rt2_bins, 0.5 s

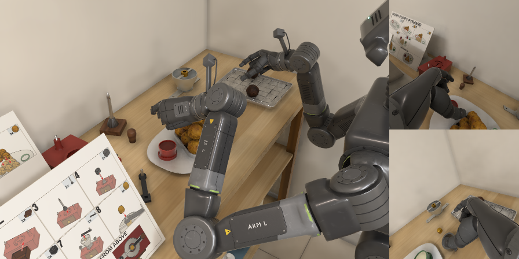R 531 -236 153, 70 40 -59, 50 -87 0, 51, tips 15 2 124, 15 92 125, 6 44 74, -10 40 66, -21 39 59. L 567 123 188, 54 -54 -64, -70 -71 0, 53, tips 15 0 124, 16 -93 126, 6 -43 74, -10 -40 66, -21 -40 59. Base. Camera 45 801 772, 44 -66 -61, -84 -54 -1

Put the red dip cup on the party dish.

0 128 128 128 128 128 128 120 128 128 128 128 128 128 128 128 128 128 128 128 128 128 128 128 128 129 128 128 128 113 128 128 128 128 128 128 128 128 128 128 128 128 128 128 128 128 128 128
